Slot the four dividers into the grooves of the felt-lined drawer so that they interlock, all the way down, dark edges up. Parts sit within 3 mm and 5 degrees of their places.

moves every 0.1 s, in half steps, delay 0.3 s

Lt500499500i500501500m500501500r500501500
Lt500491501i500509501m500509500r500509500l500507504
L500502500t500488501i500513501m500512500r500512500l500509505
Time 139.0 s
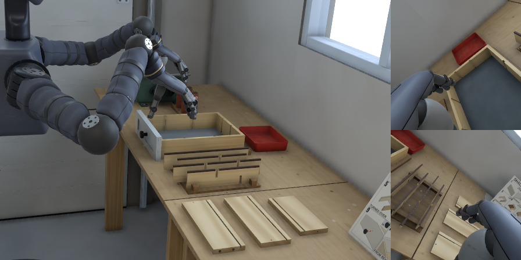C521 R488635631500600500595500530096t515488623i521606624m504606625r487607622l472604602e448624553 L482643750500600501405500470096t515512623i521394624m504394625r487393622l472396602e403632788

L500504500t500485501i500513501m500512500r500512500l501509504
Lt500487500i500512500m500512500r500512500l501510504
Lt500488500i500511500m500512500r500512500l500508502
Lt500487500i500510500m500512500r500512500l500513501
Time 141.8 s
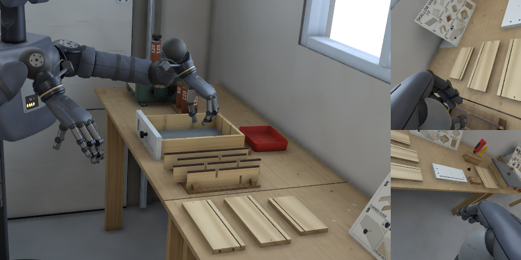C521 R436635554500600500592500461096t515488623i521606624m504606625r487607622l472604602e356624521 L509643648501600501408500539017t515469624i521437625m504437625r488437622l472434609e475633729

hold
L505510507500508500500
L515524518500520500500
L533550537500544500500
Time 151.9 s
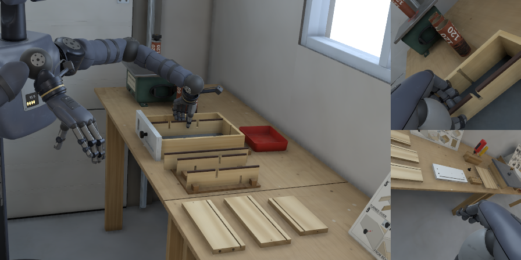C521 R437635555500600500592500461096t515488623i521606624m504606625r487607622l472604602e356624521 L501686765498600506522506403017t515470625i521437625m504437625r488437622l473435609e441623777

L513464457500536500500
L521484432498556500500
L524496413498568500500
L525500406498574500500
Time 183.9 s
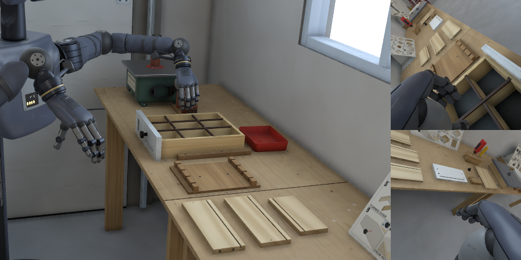C521 R437635555500600500592500461096t515488623i521606624m504606625r487607622l472604602e357624521 L493661747506600498476504597036t515479624i521428625m504427625r487427622l472425609e412621788

hold
hold
hold
hold
hold
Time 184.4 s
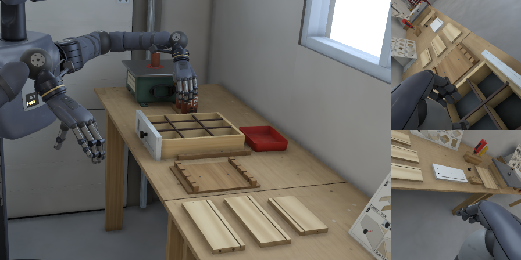C521 R437635555500600500592500461096t515488623i521606624m504606625r487607622l472604602e357624521 L493659747505600498476504597036t515479624i521428625m504427625r487427622l472425609e412621788

hold
L500498500
hold
hold
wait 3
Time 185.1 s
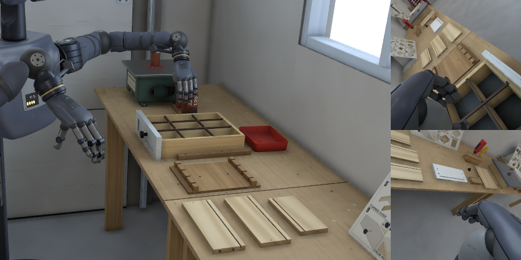C521 R437635555500600500592500461096t515488623i521606624m504606625r487607622l472604602e357624521 L493659747505600498476504597036t515479624i521428625m504427625r487427622l472425609e412621788

hold
hold
hold
hold
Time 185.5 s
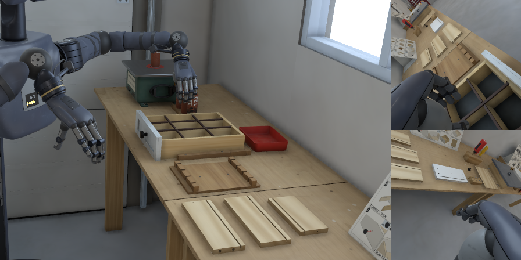C521 R437635555500600500592500461096t515488623i521606624m504606625r487607622l472604602e357624521 L493659747505600498476504597036t515479624i521428625m504427625r487427622l472425609e412621788

done
